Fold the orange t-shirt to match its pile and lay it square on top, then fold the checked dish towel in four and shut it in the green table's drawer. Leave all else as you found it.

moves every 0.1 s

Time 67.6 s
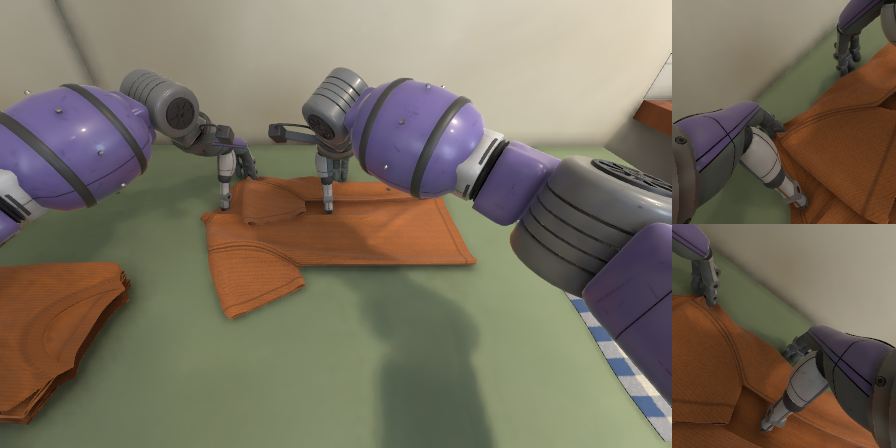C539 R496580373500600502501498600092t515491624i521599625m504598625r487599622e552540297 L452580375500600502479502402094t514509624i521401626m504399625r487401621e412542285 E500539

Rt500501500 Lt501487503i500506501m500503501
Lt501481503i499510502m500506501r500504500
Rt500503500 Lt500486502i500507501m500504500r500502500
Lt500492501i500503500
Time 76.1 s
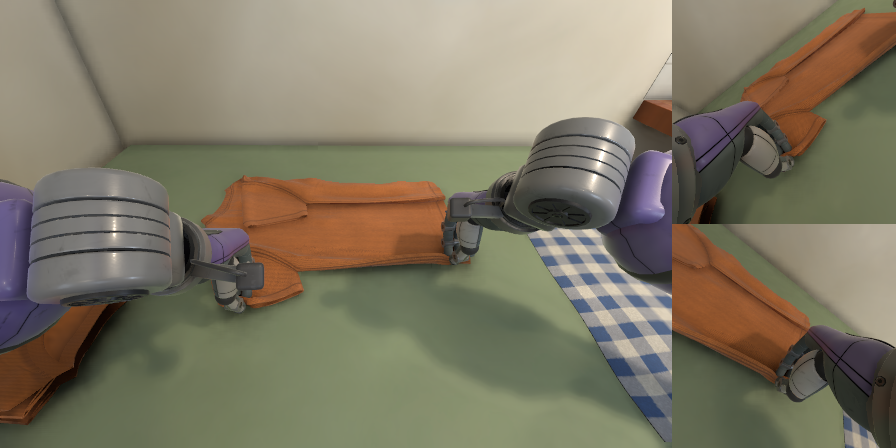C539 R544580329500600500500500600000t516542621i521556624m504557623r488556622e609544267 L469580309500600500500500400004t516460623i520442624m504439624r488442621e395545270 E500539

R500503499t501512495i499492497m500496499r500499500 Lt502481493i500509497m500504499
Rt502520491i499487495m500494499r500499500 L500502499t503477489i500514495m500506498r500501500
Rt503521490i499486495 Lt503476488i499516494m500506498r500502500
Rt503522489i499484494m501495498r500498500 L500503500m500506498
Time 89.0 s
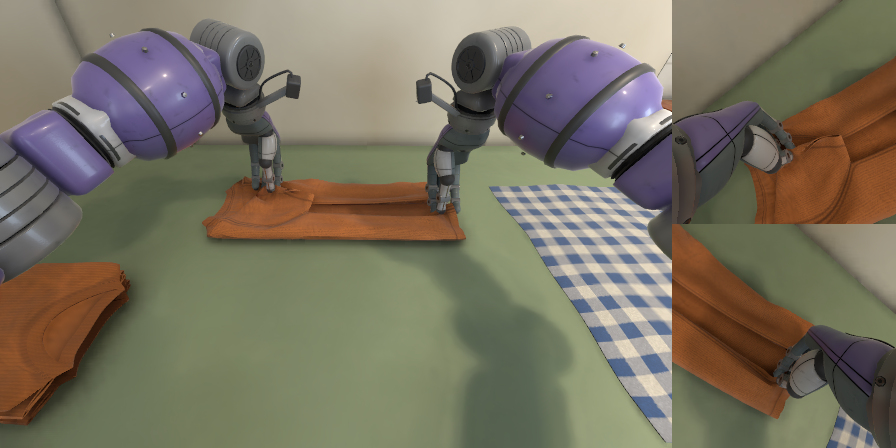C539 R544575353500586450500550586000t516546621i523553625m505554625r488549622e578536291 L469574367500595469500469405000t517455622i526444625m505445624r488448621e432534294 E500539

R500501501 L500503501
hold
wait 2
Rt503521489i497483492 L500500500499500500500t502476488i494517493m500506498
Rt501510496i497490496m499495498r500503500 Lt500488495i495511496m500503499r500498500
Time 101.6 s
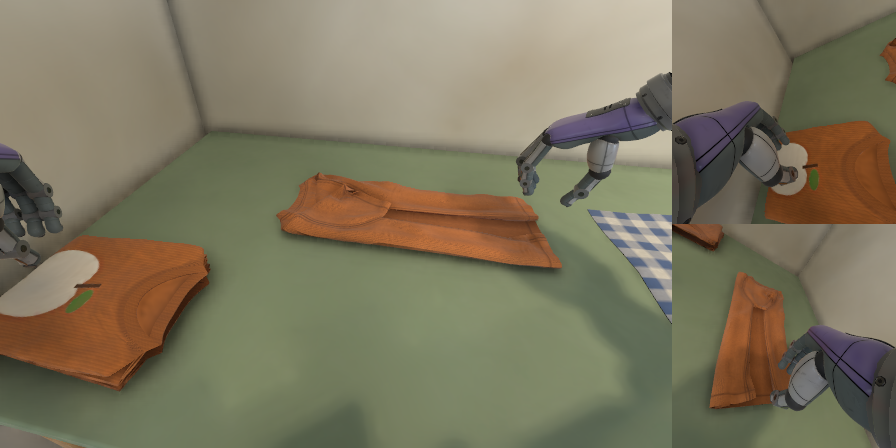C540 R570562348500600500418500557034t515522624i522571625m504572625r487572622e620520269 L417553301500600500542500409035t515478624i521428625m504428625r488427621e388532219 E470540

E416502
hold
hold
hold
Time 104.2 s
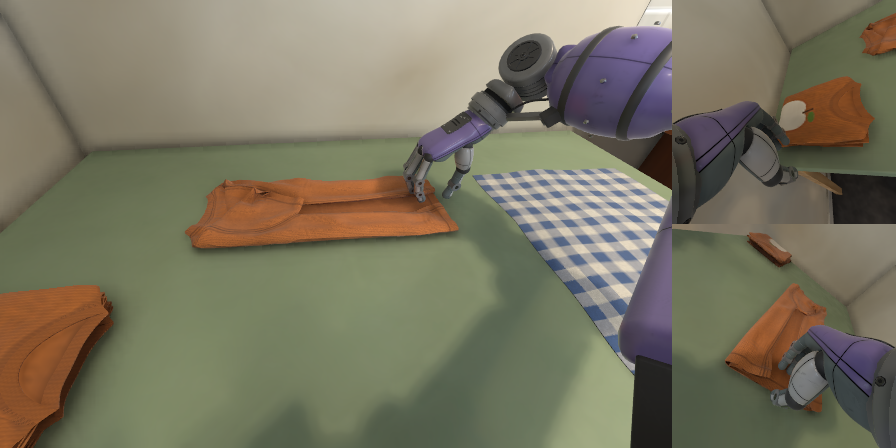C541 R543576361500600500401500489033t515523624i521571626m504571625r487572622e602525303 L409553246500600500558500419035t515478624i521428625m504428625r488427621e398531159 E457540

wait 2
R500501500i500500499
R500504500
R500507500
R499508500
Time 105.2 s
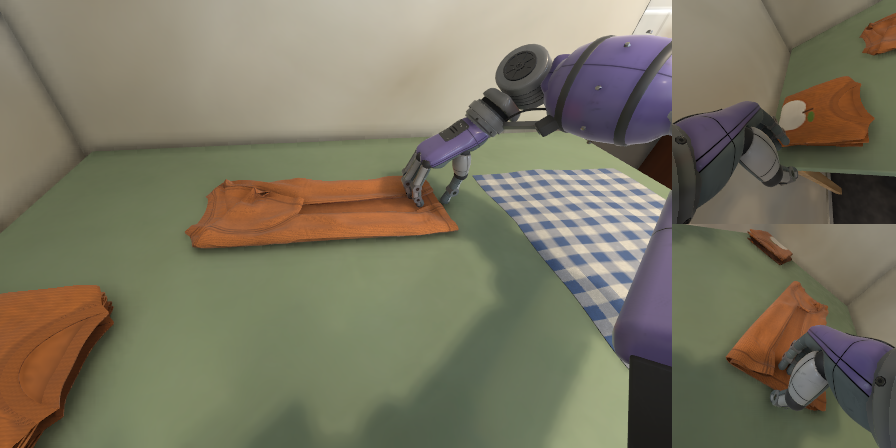C541 R543579361499600500401499489033t515522624i521570625m504570625r488572622e602525303 L409553246500600500558500419035t515478624i521428625m504428625r488427621e398531159 E457540

Rm500501501
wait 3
Rm500502500
Ri500502500 L500500500
hold
Rm500502501
hold
Rm500501500r500496500
Rt501508499i500496500m500498500r500495500
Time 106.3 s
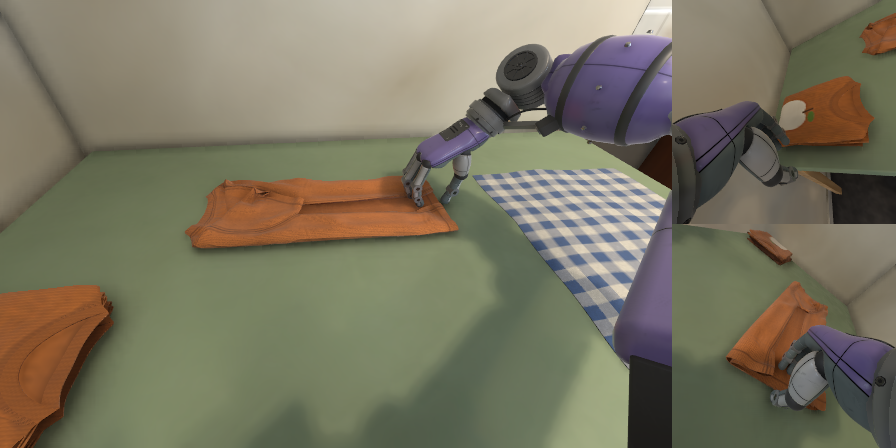C541 R543579361499600500401499489033t515523624i521571625m504571625r487570622e602525303 L409553246500600500558500419035t515478624i521428625m504428625r488427621e398531159 E457540

Rt500502500i500499500r500498500
Rt500506499i500497500r500497500
Rt501513497i500492498m500496499r500497500
Rt502520494i500488497m500494498
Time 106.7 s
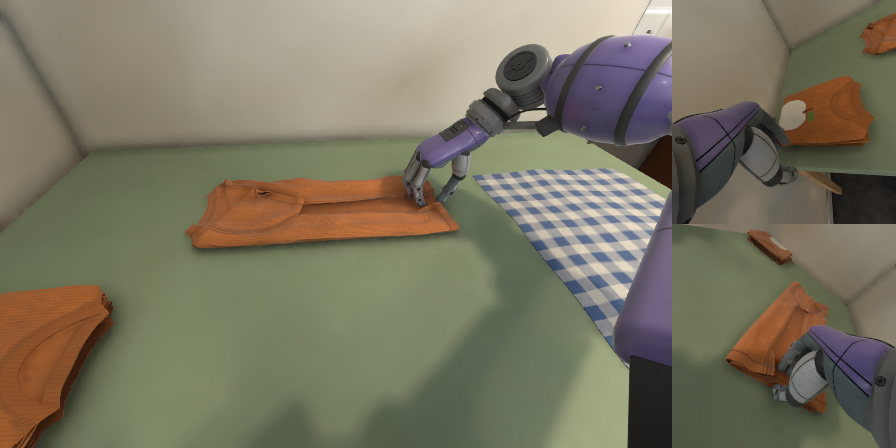C541 R543579361499600500401499489016t516535622i521565624m504567624r487566622e602525303 L409553246500600500558500419035t515478624i521428625m504428625r488427621e398531159 E457540

Rt503525491i499484496m500492498r500497500
Rm500493499r500497500
R501502500500500499500t501507497i500493498r500496500
R501503500t500501501i500495499r500495500
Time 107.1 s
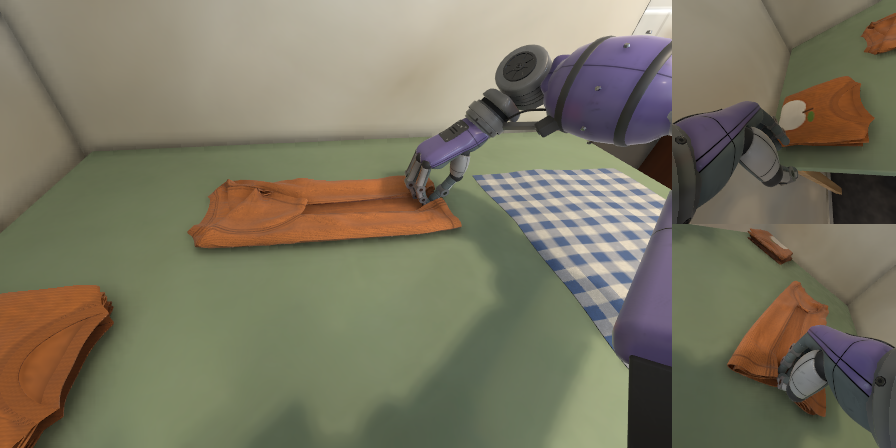C541 R543579361499600500401499489000t516546619i521559623m504560623r487562622e602525303 L409553246500600500558500419035t515478624i521428625m504428625r488427621e398531159 E457540

Rt500497502i500496500m500499501r500495500
Rt499495503i500498500m500500501
R501503500t500495502i500500501m500501501
Rt499493503i500502501m500502501r500501500
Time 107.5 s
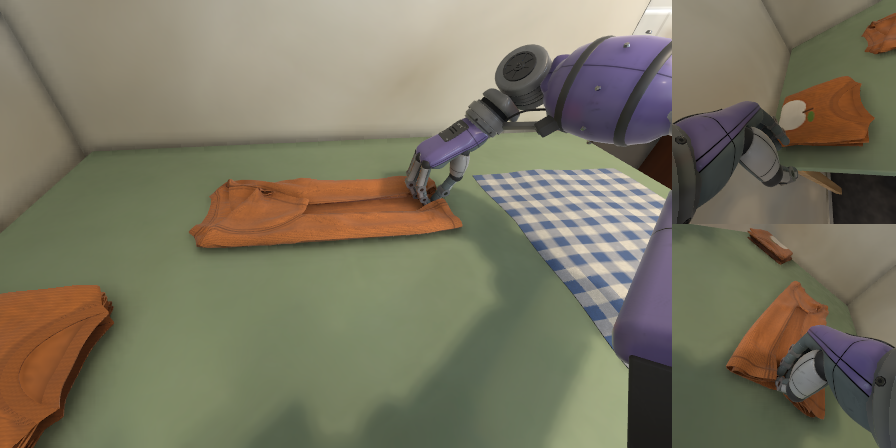C541 R543579361499600500401499489002t516541622i521558624m504559624r487559622e602525303 L409553246500600500558500419035t515478624i521428625m504428625r488427621e398531159 E457540

Rt499494502i500504501r500499500
Rt500501500i500501500m500500501r500498500
Rt501508498i500497499m500499500
Rt501509497m500498500
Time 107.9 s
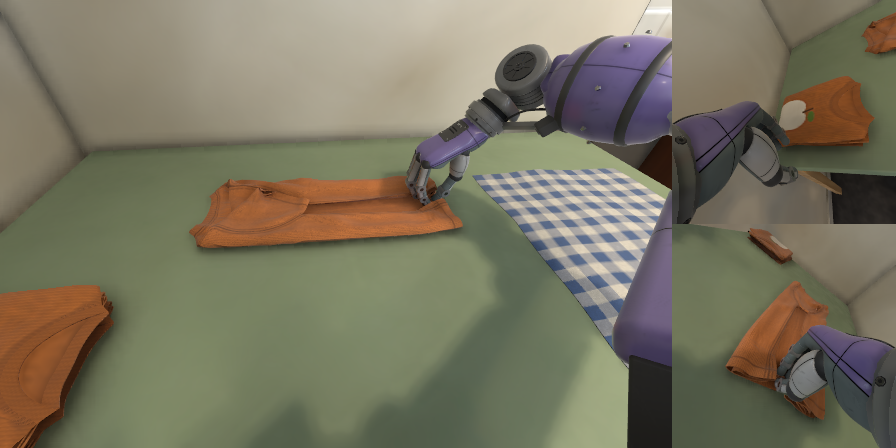C541 R543579361499600500401499489001t516542622i520557624m504559624r487558622e602525303 L409553246500600500558500419035t515478624i521428625m504428625r488427621e398531159 E457540

R501503500t502515494i500492498m500496499
Rt503522489i500487495m500494497r500498500
Rt503523488i499486494m500494497
Rt503523488i499485494m501494497
Rr500498499
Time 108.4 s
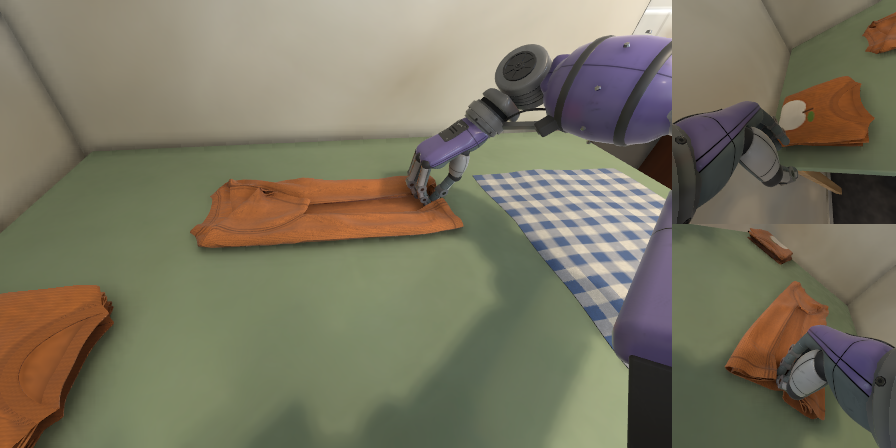C541 R543579361499600500401500489000t516545621i521557624m504557623r487556622e602525304 L409553246500600500558500419035t515478624i521428625m504428625r488427621e398531159 E457540

Rm501494498
Rt503523488i499484494
Rm500493498
Rr500499500
Ri500483493m500493497r500498500
Rt503524488
Ri499483493m501493497
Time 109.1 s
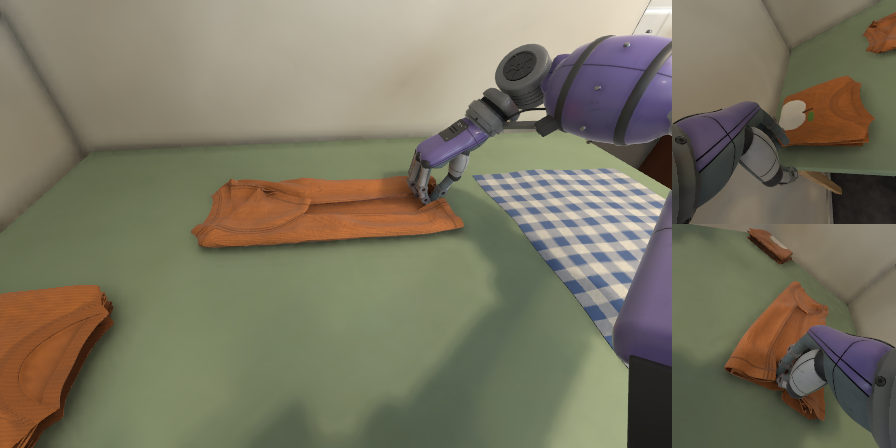C541 R543579361499600500401499489000t516546621i522557624m504555624r487555622e602525303 L409553246500600500558500419035t515478624i521428625m504428625r488427621e398531159 E457540

Rt503522488
Rt503522488m500493497r500499500
hold
Ri498483493r500499500
R501502500m501493497
R501499500r500499500
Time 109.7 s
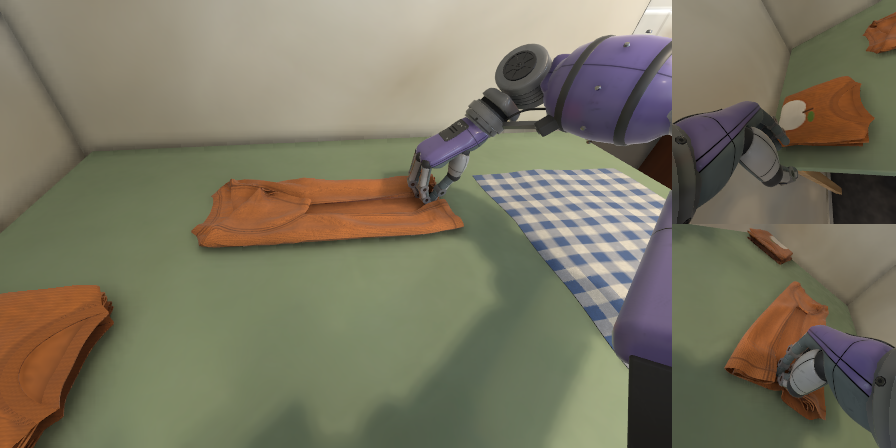C541 R543579361500600500401500489000t516548621i523555625m503555624r487553622e602525303 L409553246500600500558500419035t515478624i521428625m504428625r488427621e398531159 E457540

R501495499t503522488m501493497r500498500
R500491499
R499486499m501492497
R499484500
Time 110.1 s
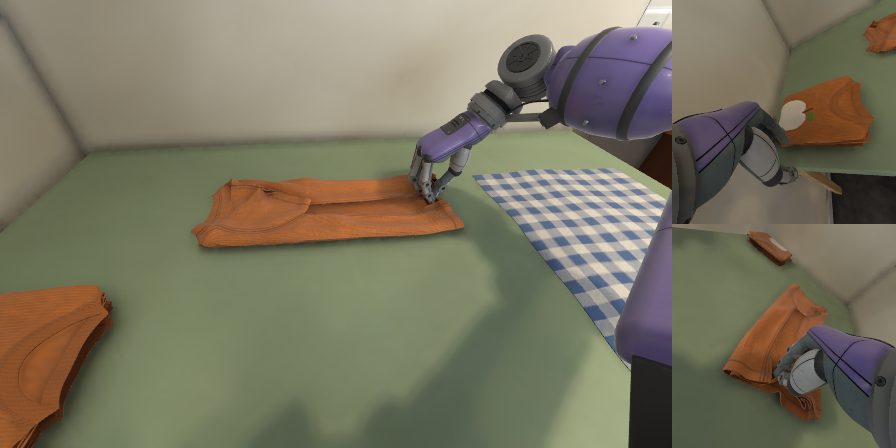C541 R543576361500600500401500489000t516550620i524554624m504555624r487552622e602525303 L409553246500600500558500419035t515478624i521428625m504428625r488427621e398531159 E457540

R499484500499500499500
R498484500t503521488i496484493
R497484500500500499500
R496484500500500498500
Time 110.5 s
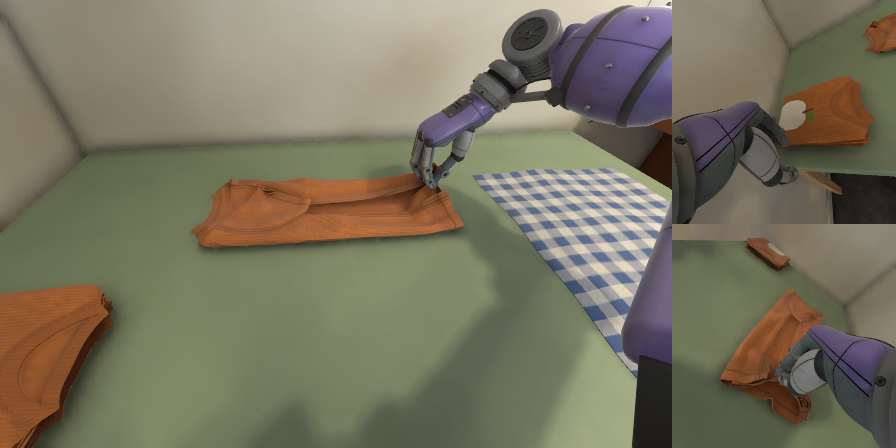C541 R542569360501600500401501489000t514550620i520555625m504555625r487552622e602525304 L409553246500600500558500419035t515478624i521428625m504428625r488427621e398531159 E457540

R495485499500500497500
R495486499500500497500
R496489500
R496492500500500499500
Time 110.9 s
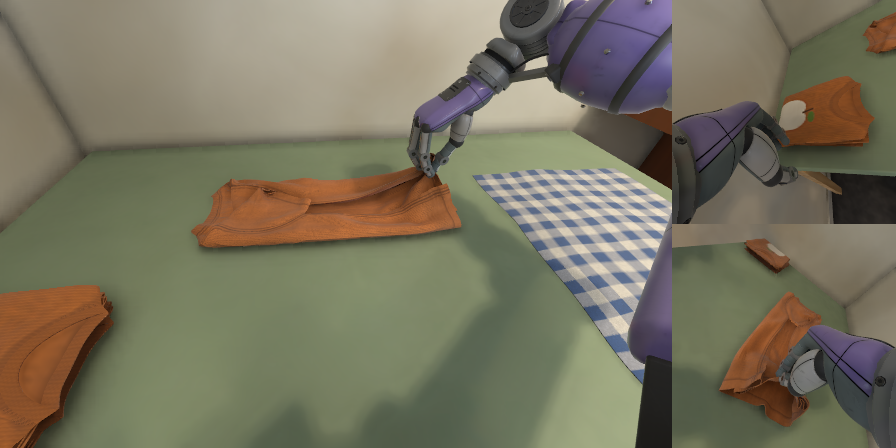C541 R540563360505600500401505489000t513550620i520555625m504556625r487552622e600525306 L409553246500600500558500419035t515478624i521428625m504428625r488427621e398531159 E457540

R497494500500500499500
hold
hold
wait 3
R500501500
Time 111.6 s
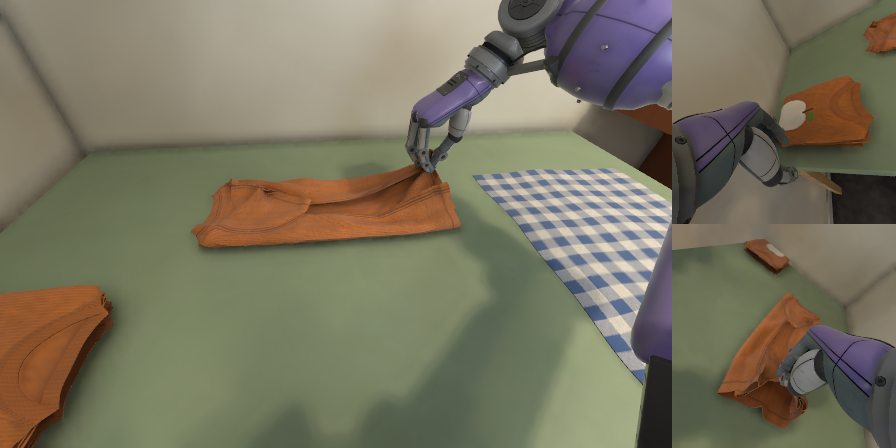C541 R540562360506600500401506489000t513550620i520555625m504556625r487552622e599526306 L409553246500600500558500419035t515478624i521428625m504428625r488427621e398531159 E457540

R502503500501500501500
R503506500
R505509501500500502500
R506512501500500503500
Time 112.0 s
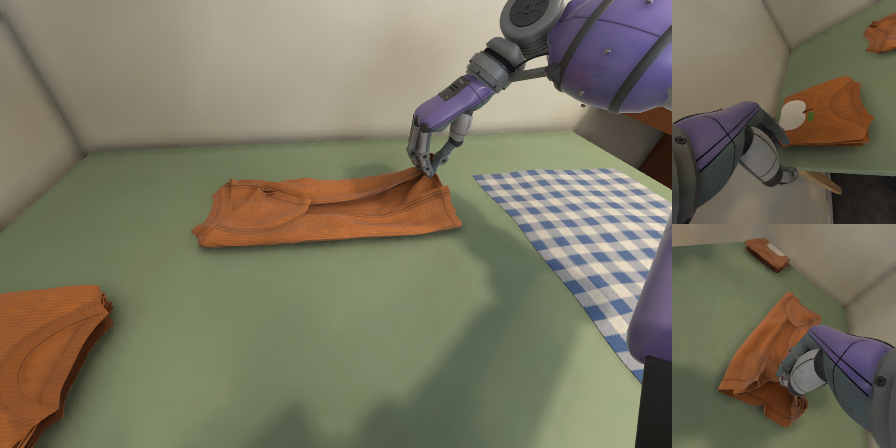C541 R540564360504600500401504489000t513550620i520555625m504556625r487552622e600525305 L409553246500600500558500419035t515478624i521428625m504428625r488427621e398531159 E457540

R507515501500500503500
R506516501500500503500
R505517501
R505517501
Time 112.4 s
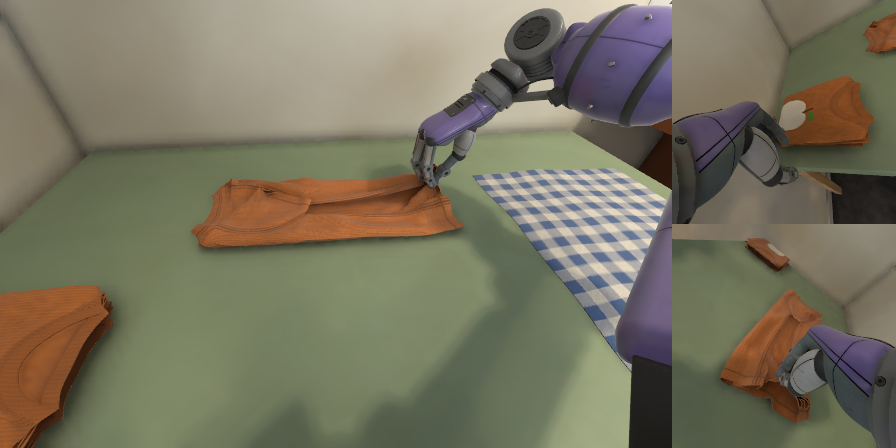C541 R543570361500600500401500489000t513550620i520555625m504556625r487552622e602524303 L409553246500600500558500419035t515478624i521428625m504428625r488427621e398531159 E457540

R504516500
R503514500
R502512500
R501509500
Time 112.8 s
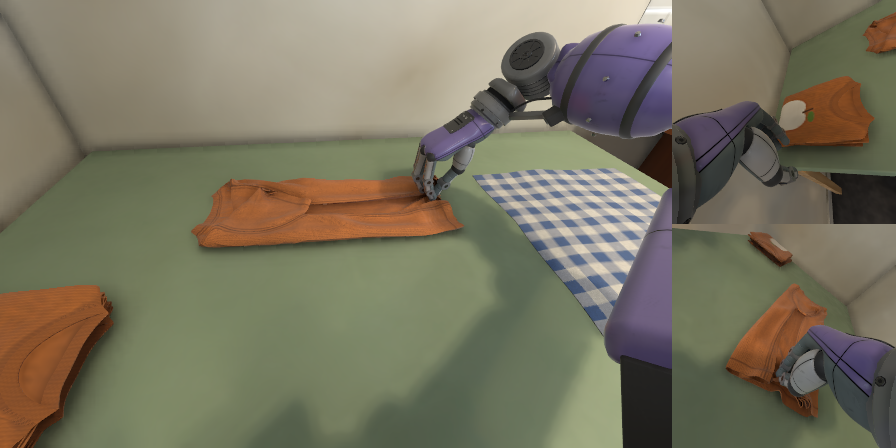C541 R544576361500600500401500489000t513550620i520555625m504556625r487552622e602524303 L409553246500600500558500419035t515478624i521428625m504428625r488427621e398531159 E457540

hold
R501501500
hold
hold
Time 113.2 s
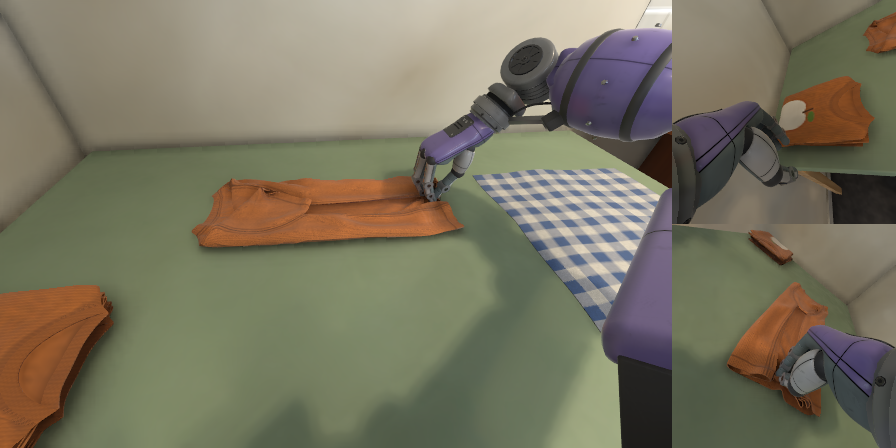C541 R544578361500600500401500489000t513550620i520555625m504556625r487552622e602524303 L409553246500600500558500419035t515478624i521428625m504428625r488427621e398531159 E457540

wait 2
Rt504514493i500486494m501493496
Rt503499500i501495498m500498498r500504500
Rt502488504i501502500m500501500r500506500
Rt501485504i500503500m500502500r500506500
Rt502483504i500506501m500504501r500506500
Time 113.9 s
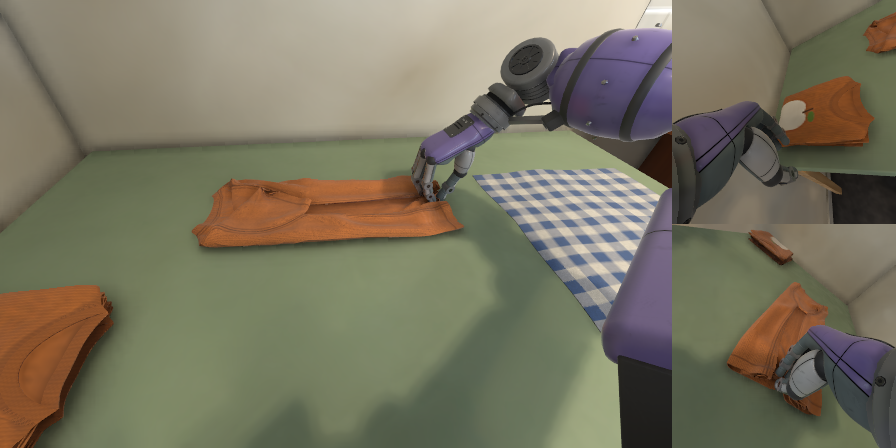C541 R544578361500600500401500489005t515537624i521557625m504558625r487558622e602524303 L409553246500600500558500419035t515478624i521428625m504428625r488427621e398531159 E457540

Rt501491501m500504500
Rt500498500i500502500m500502500
Rt499500500i500501500m500502500r500502500
Rt500499500i500502500m500502500r500502500
Rm500503500r500502500
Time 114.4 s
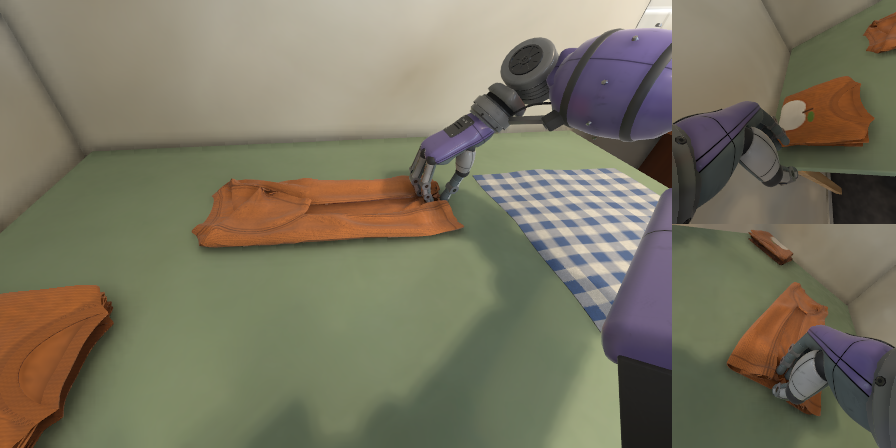C541 R544578361500600500401500489015t515531625i521562625m504562625r487562622e602524303 L409553246500600500558500419035t515478624i521428625m504428625r488427621e398531159 E457540

R499500500t500496500i500504500m500504500r500504500
Rt500497500
hold
R500499500t500499500i500502500m500502500r500502500
Rt500497500i500503500m500503500r500503500
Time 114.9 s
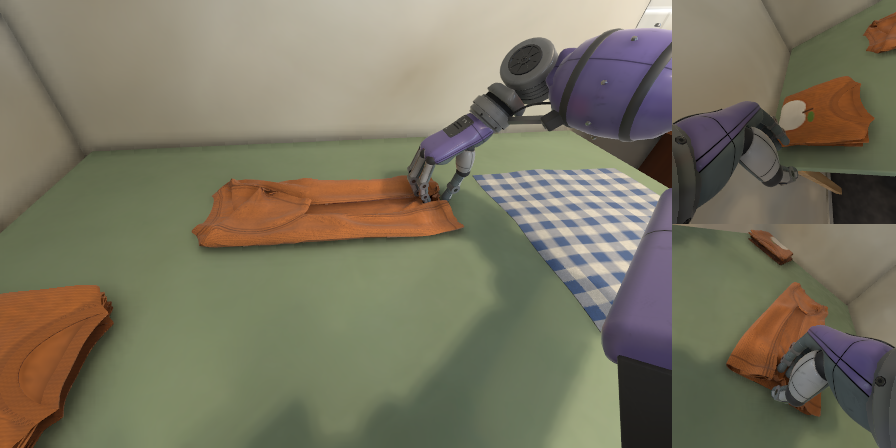C541 R544578361500600500401500489022t515528625i521565625m504565625r487566622e602524303 L409553246500600500558500419035t515478624i521428625m504428625r488427621e398531159 E457540

hold
hold
Rt500498500i500501500m500501500r500501500
R500499500t500497500i500503500m500503500r500503500
R499498500t500498500i500502500m500502500r500502500
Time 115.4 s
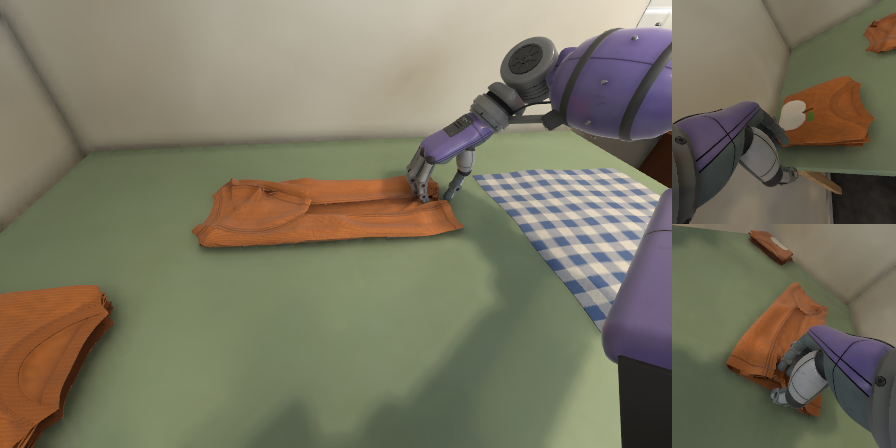C541 R544577361500600500401500489029t515524625i521569625m504569625r487570622e602524303 L409553246500600500558500419035t515478624i521428625m504428625r488427621e398531159 E457540

R499496500500500501500t500496500i500504500m500504500r500504500
R498494500t500498500i500502500m500502500r500502500
R497492500t500495500i500505500m500505500r500505500
R496492500500500501500t500498500i500501500m500501500r500501500
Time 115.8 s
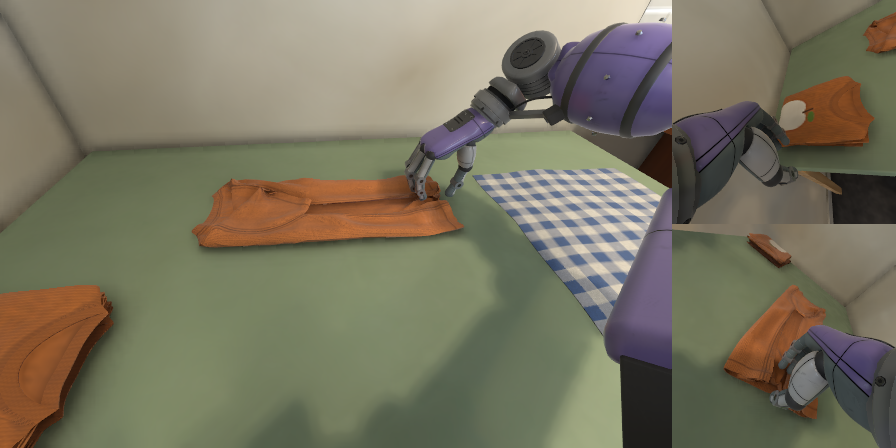C541 R543575361499600500401499489037t515521625i521573626m504573625r487574622e602524303 L409553246500600500558500419035t515478624i521428625m504428625r488427621e398531159 E457540

R495492500t500494500i500506500m500506500r500505500
R494492499t500498500i500501500m500501500r501501500
R493493499t500494500i500506500m500506500r501506500
R492495499t501498500i500501500m500501500r500502500
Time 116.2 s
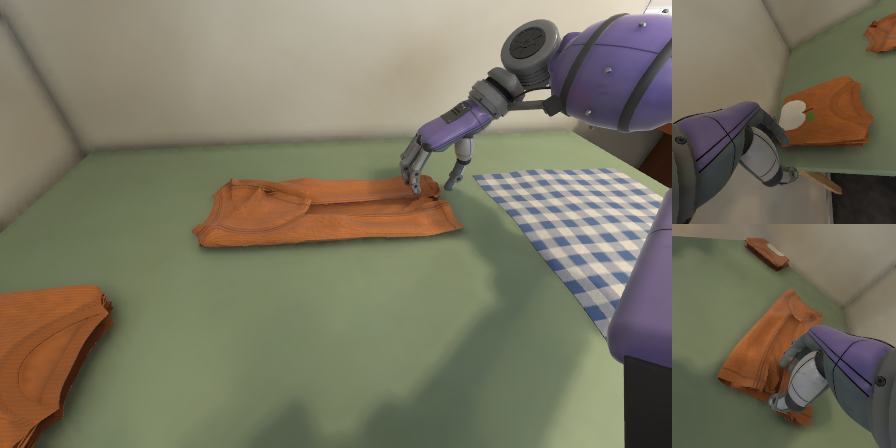C541 R541572361498600500401498489046t514516625i521577626m504577626r488578622e602524303 L409553246500600500558500419035t515478624i521428625m504428625r488427621e398531159 E457540

R490496499t501494500i500506500m500506500r500506500
R489497498t500498500i500502500m500502500r500502500
R490498498t500495500i500505500m500505500r500505500
R492499499
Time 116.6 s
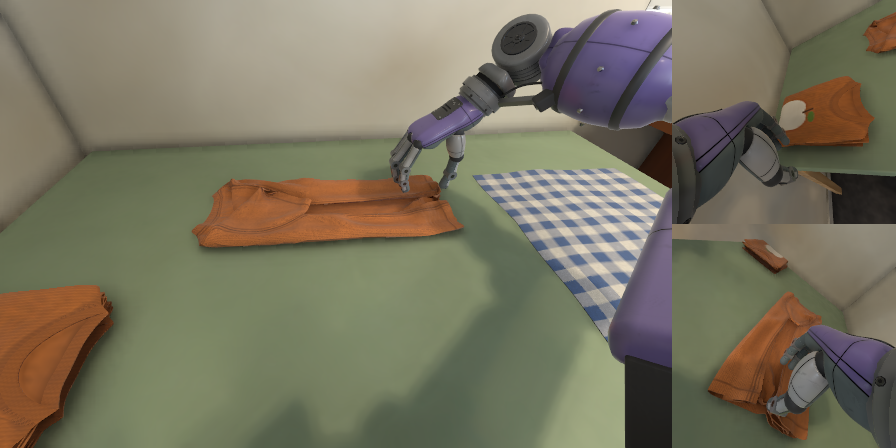C541 R537570360498600500401499489055t515512625i521582626m504582626r488583622e601525305 L409553246500600500558500419035t515478624i521428625m504428625r488427621e398531159 E457540

hold
hold
hold
R500502499
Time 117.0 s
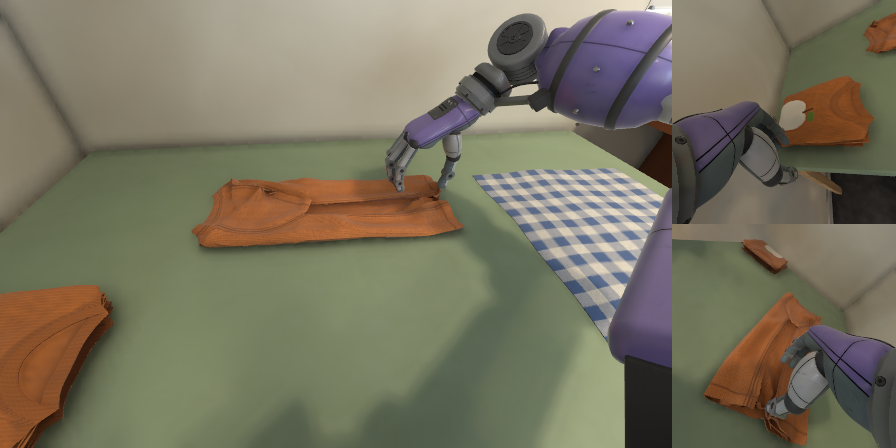C541 R536570360498600500401498489060t515509625i521584626m504584626r488585622e600525305 L409553246500600500558500419035t515478624i521428625m504428625r488427621e398531159 E457540

R499504499
R499506498
R499508498
R499509498499500500500
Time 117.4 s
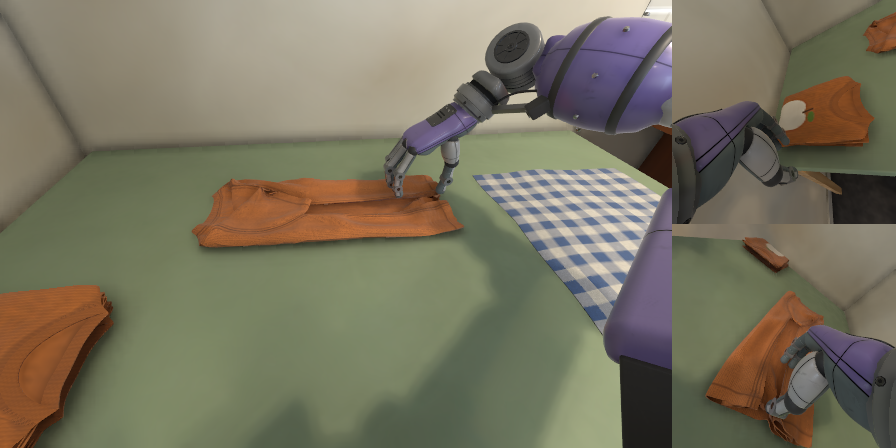C541 R535573359498600500401499489060t515509625i521584626m504584626r488585622e601525305 L409553246500600500558500419035t515478624i521428625m504428625r488427621e398531159 E457540

R499508498
R499507499
R500505499
R500503499
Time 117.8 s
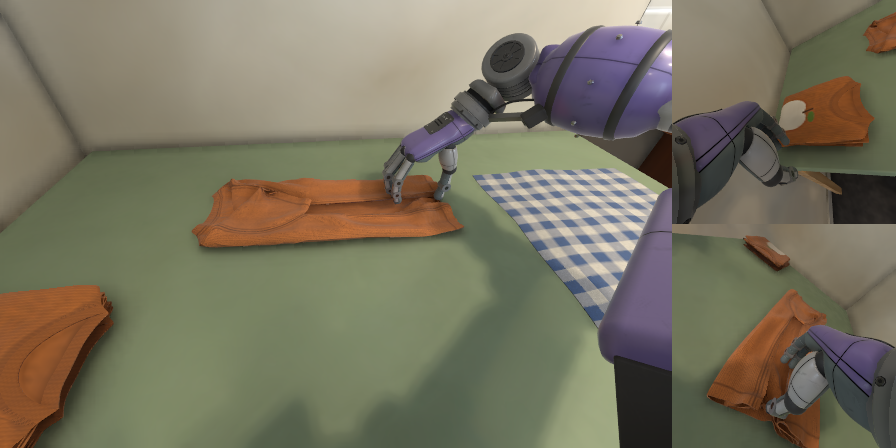C541 R535576359498600499401498489060t515509625i521584626m504584626r488585622e601525305 L409553246500600500558500419035t515478624i521428625m504428625r488427621e398531159 E457540

hold
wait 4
R500501500
R500505500
R500508500
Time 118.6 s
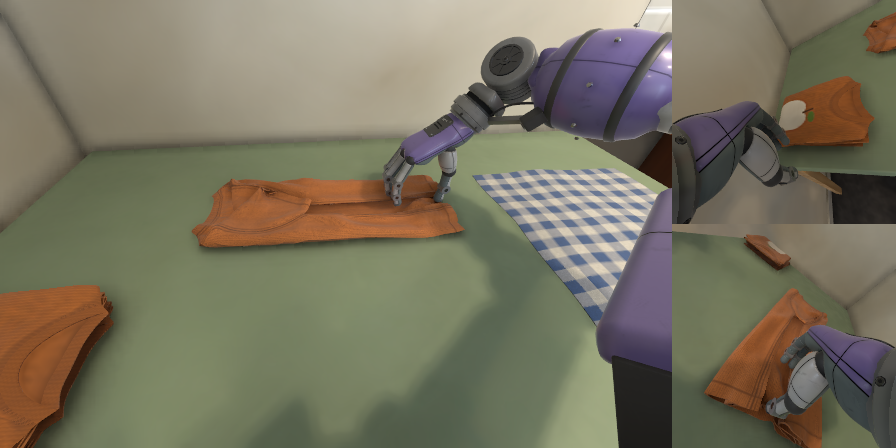C541 R535577358499600499401498489060t515509625i521584626m504584626r488585622e601525305 L409553246500600500558500419035t515478624i521428625m504428625r488427621e398531159 E457540

R500509500
R500508500
R500507500
R500506500
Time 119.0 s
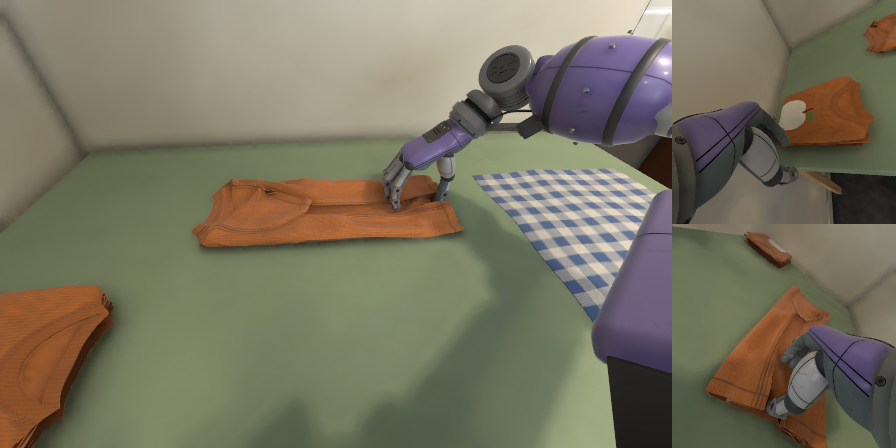C541 R535579359498600500401498489060t515509625i521584626m504584625r488585622e601525305 L409553246500600500558500419035t515478624i521428625m504428625r488427621e398531159 E457540

hold
R500504500t500501500
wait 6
Rt501502500m501501500
hold
hold
Rt500501500r500496500
Rt500511500i500495500m500497500r500494500
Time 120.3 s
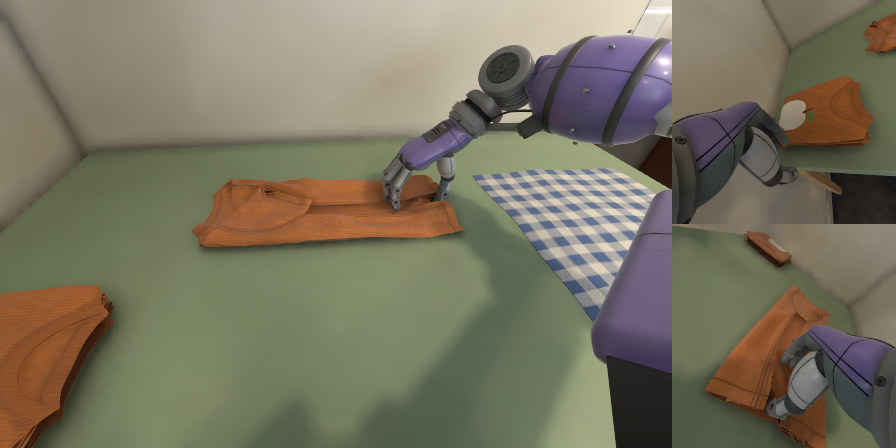C541 R535579359499600500401499489060t515509624i521584626m504584625r488583622e601525305 L409553246500600500558500419035t515478624i521428625m504428625r488427621e398531159 E457540

R500503500t501522498i500488499m500494500
Rt502531494i499483498m500491499r500497500
R500504500t502529493i499483497m500488498r500494500
Rt501514496m500489499r500491500
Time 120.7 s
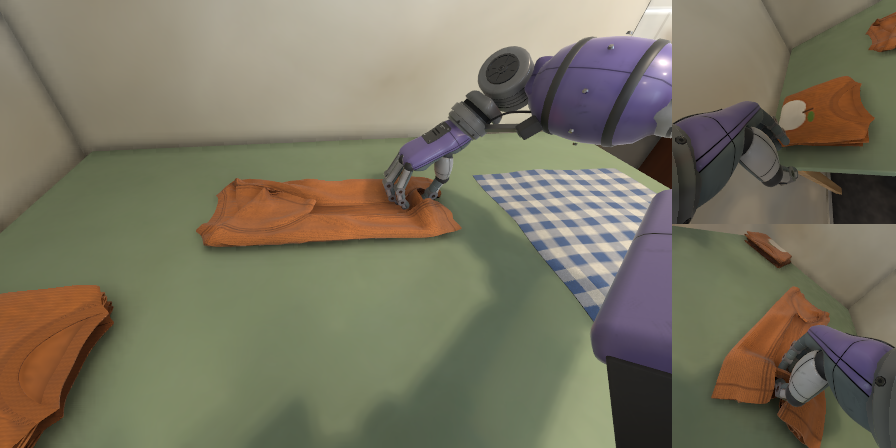C541 R535579359498600500401498489013t517541619i520565623m504574623r488576622e601525305 L409553246500600500558500419035t515478624i521428625m504428625r488427621e398531159 E457540

R501503500t500499501i500496500m500492500r500490500
R501503500500500500500t499492504i501501501m500495501r500491500
Rt499491504i501503502
R501504500t499493502r500496500
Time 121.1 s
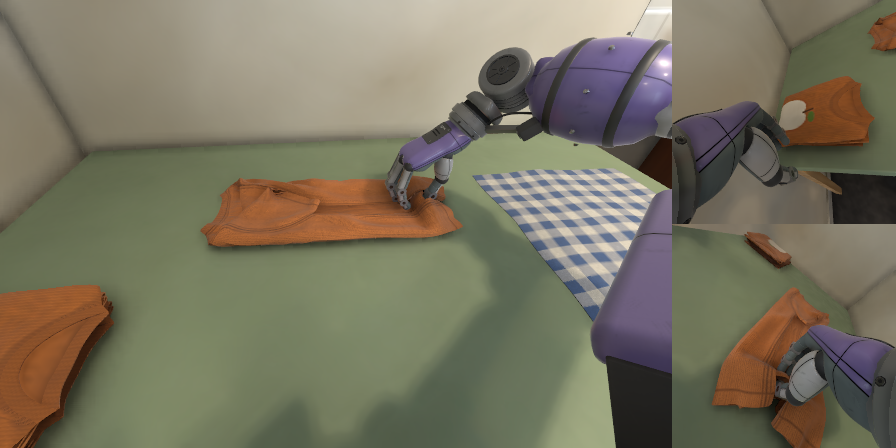C541 R535579359497600500401497489016t516535622i521564624m504568624r488566622e601525305 L409553246500600500558500419035t515478624i521428625m504428625r488427621e398531159 E457540

Rt500495502m500498501r500496500
Rt500495502
Rm500499501r500498500
Rt500492502i500505501m500503501r500504500
R502504500t499487502i500509501m500507501r500510500
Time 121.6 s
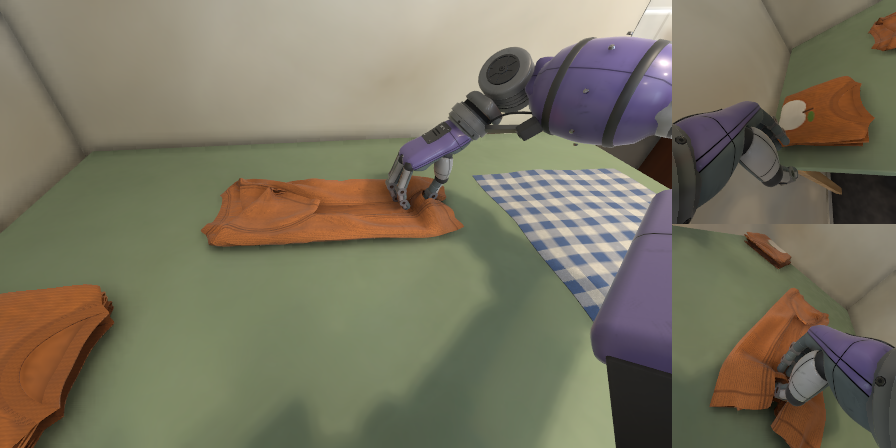C541 R535579359497600500401497489018t516533623i521565625m505567624r488564622e601525305 L409553246500600500558500419035t515478624i521428625m504428625r488427621e398531159 E457540

Rt499485501i500510501m499508501r500512500
Rt500486501i500509500m499507501
Rt500488501i500506500m500506501
Rt500490501i500505500
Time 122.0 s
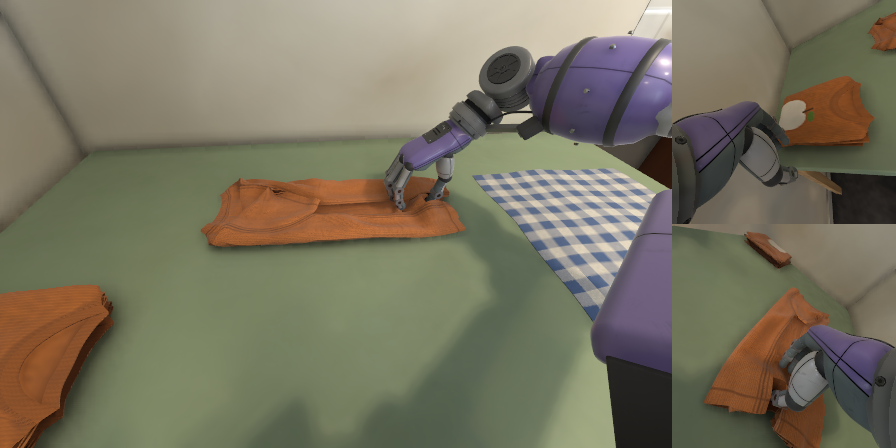C541 R535579359498600500401498489038t515521624i521575625m504574625r488576622e601525305 L409553246500600500558500419035t515478624i521428625m504428625r488427621e398531159 E457540

R501504500t500491500
Rt500499500i500497500m500498500r500497500
Rt501509499i500495500m500498500r500495500
Rt502522496i500489498m500495499
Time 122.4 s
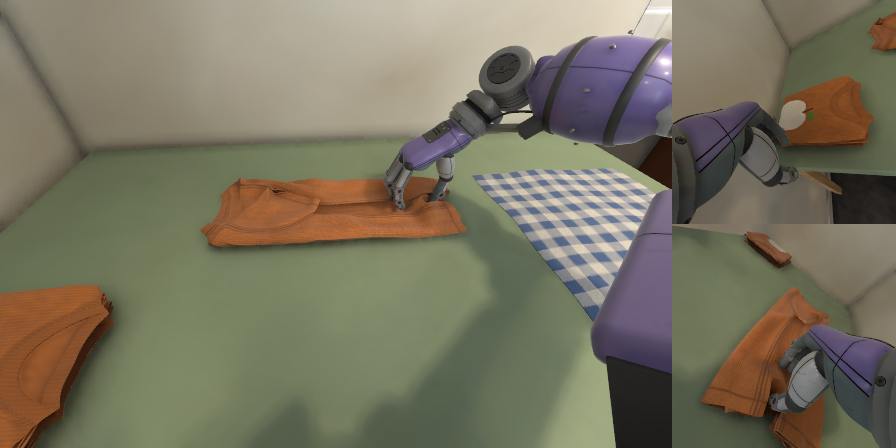C541 R535579359498600500401498489041t515519624i521574625m504575625r488573622e601525305 L409553246500600500558500419035t515478624i521428625m504428625r488427621e398531159 E457540

Rt503532491i500485496m500492498
Rt503529490i500484496m500491498r500497499
Rt502516495m500492499r500496500
R501503500t500504500i500495500r500495500
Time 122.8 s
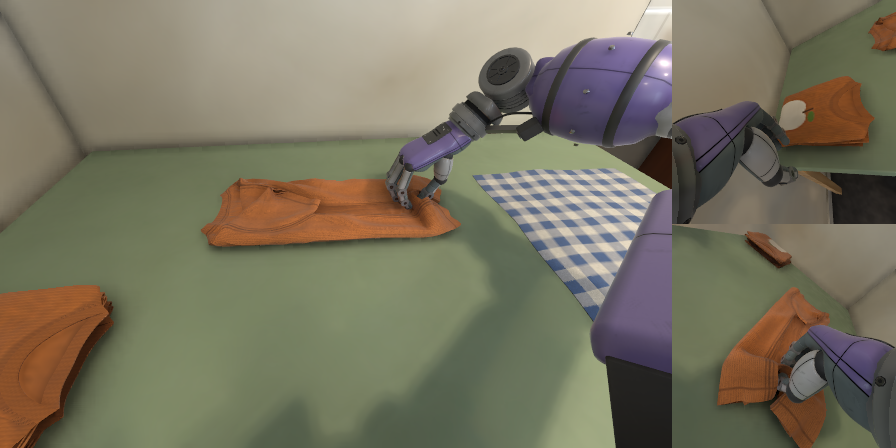C541 R535579359498600500401498489003t517546617i521562623m504567623r488569621e601525305 L409553246500600500558500419035t515478624i521428625m504428625r488427621e398531159 E457540

Rt499498502i499497500m500497501r500495500
R501504500t499495503i499499500r500495500
Rt499493503i500500501m500499501r500496500
R501504500m500500501
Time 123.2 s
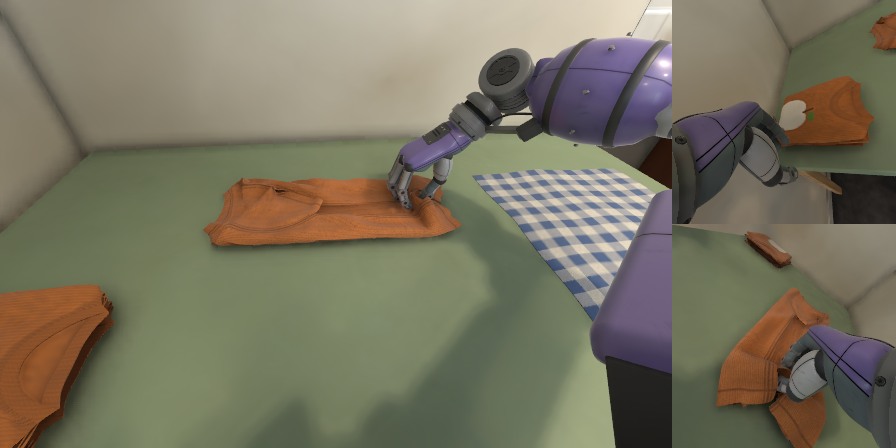C541 R535579359497600500401497489005t516542621i520561623m504563623r488564622e601525305 L409553246500600500558500419035t515478624i521428625m504428625r488427621e398531159 E457540

Rt499493502i500502501m500501501r500499500
Rt499490503i500503501m500500502r500501500
Rt500496502i500502501m500502502r500498500
Rt500502500i500499500m500501501
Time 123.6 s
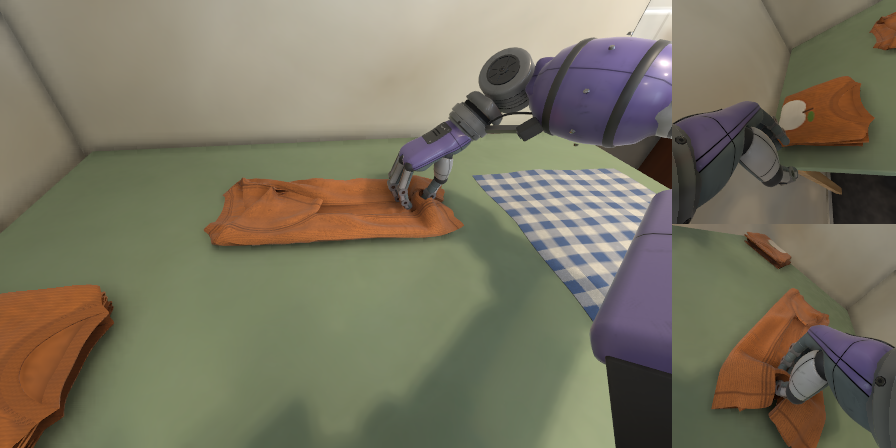C541 R535579359497600500401497489011t515536623i521562624m504563624r488563622e601525305 L409553246500600500558500419035t515478624i521428625m504428625r488427621e398531159 E457540

R501504500t500505499r500497500
Rt501510497i500495499m500499500
Rt502517493i500490497m500496499
Rt503522489i500486495m500493498r500498500
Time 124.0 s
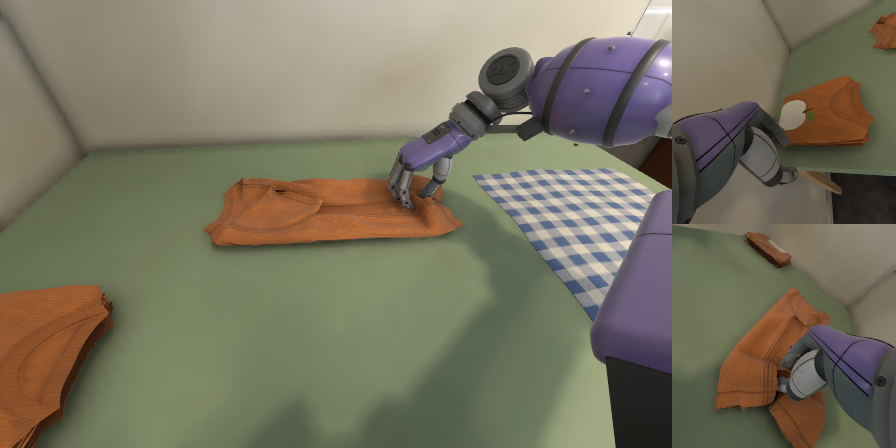C541 R535579359497600500401498489002t516543621i521559624m504562624r488561622e601525305 L409553246500600500558500419035t515478624i521428625m504428625r488427621e398531159 E457540

Rt503522489i499486495m500493498
R501504500
Ri499485494m500494498r500498500
Rt503523488i500484494
Rm500493498
Rr500498499
hold
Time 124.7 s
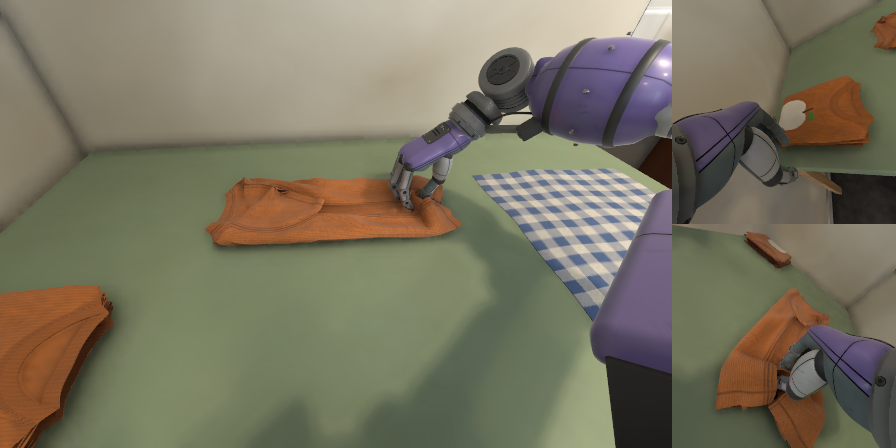C541 R535579359497600500401497489001t516544622i521559625m504559624r487557621e601525305 L409553246500600500558500419035t515478624i521428625m504428625r488427621e398531159 E457540

Rt503524488i499483494
Rr500499500
Rm501493498
Rt503525487i499483493r500498500
Ri498482493m501492497
hold
R501504500
R501501500500500498500
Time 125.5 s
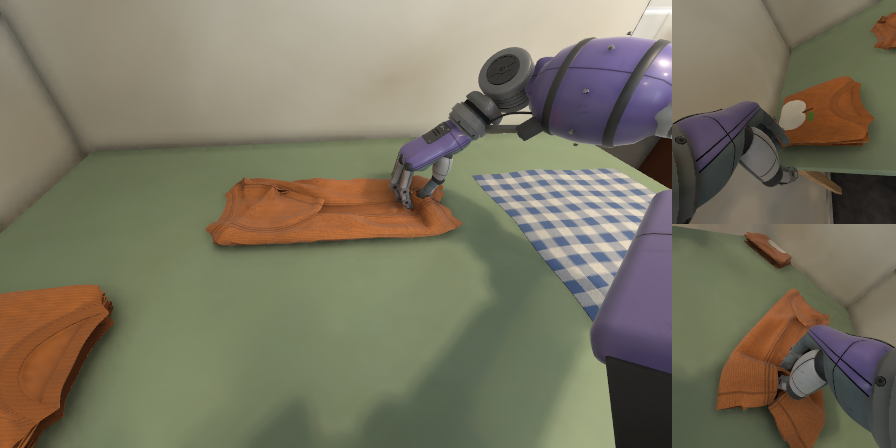C541 R535579359497600500401497489000t516544622i519559625m504559624r487555621e601525305 L409553246500600500558500419035t515478624i521428625m504428625r488427621e398531159 E457540

R500497500500500497500
R499492500500500496500
R498486501500500495500
R497484501500500494500
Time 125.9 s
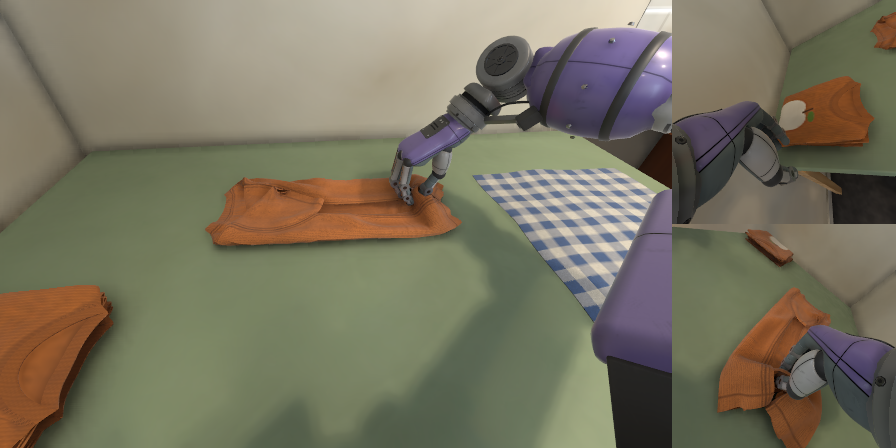C541 R535577358502600500401502489000t515544622i519559625m504558624r487555621e600526306 L409553246500600500558500419035t515478624i521428625m504428625r488427621e398531159 E457540

R497483500500500494500
R496482500501501493500
R494483500501501492500
R492483500501500492500
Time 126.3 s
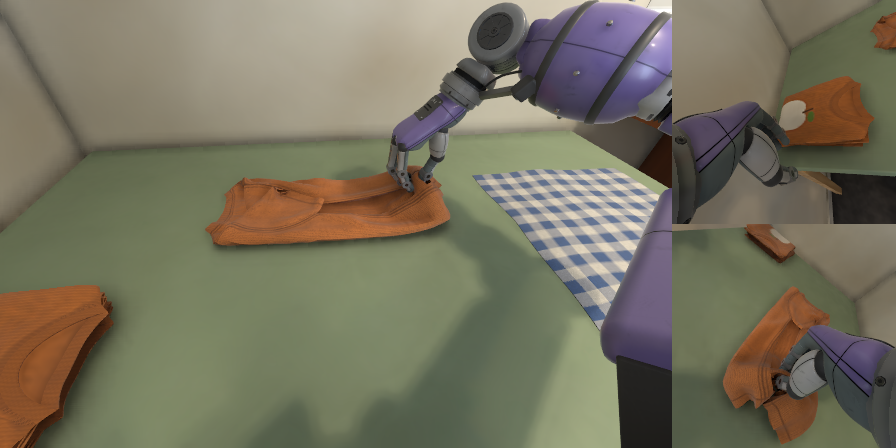C541 R533569359513599501401513490000t515543622i519559625m504558624r487555621e597527309 L409553246500600500558500419035t515478624i521428625m504428625r488427621e398531159 E457540

R491483499500500492500
R490484499501500492500
R489485499501500491500
R488485499501500491500
